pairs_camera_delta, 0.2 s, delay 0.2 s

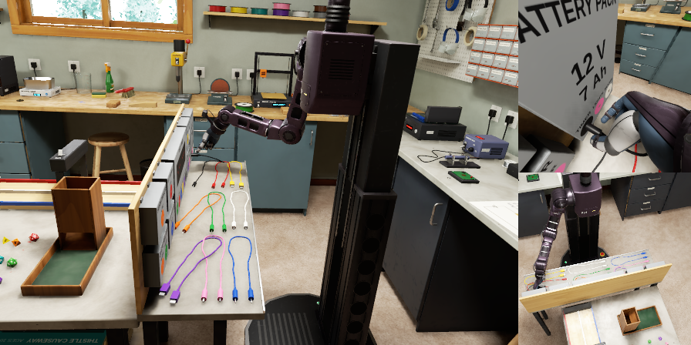R -251 -92 1566, -54 84 -9, -23 -5 97, 14, tips 14 21 104, 13 58 105, 5 38 56, -9 35 51, -19 35 46. Base. Camera 611, 6 -93 -38

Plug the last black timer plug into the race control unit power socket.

position x=+50 y=-2 z=-21 rotation rx=+5.2 ry=-13.8 rz=-0.2 grip=-2 thumb thumb_x=-1 thumb_y=+1 thumb_z=+0 index index_x=+0 index_y=-1 index_z=+0 middle middle_x=+0 middle_y=-1 middle_z=+6 ring ring_x=+0 ring_y=-1 ring_z=+4 little little_x=+1 little_y=-2 little_z=+3 | base forward=+0 left=+0 turn_left=+0.0
